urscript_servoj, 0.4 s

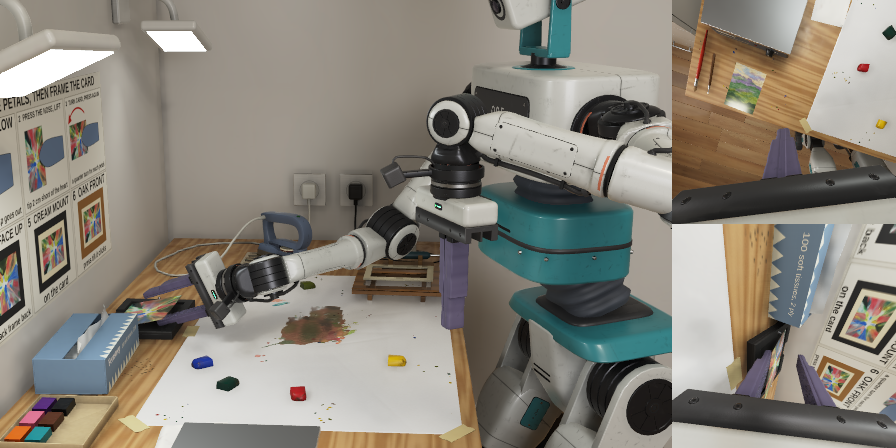R joints 36 4 -34 60 134 70 -17, 694 -280 53, 69 -62 -36, 38 -11 92, 47. L joints 78 74 -65 123 -86 103 55, 360 330 208, 0 0 -100, 12 -99 0, 0. Torso joints 339. Base. Camera 803 1374 617, -26 -94 -24, -96 27 -1
servoj([0.6237, 0.0614, -0.5985, 1.0439, 2.3382, 1.2251, -0.2979]) # right
rq_move(161) # right
servoj([1.3553, 1.3000, -1.1353, 2.1439, -1.4936, 1.7926, 0.9644]) # left
rq_move(255) # left
set_torso([0.339])
set_base([0.000, 0.000, 0.0000])

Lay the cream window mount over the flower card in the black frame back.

servoj([0.5845, 0.0684, -0.5987, 1.1159, 2.3315, 1.2566, -0.3177]) # right
set_base([0.000, 0.000, -0.0003])
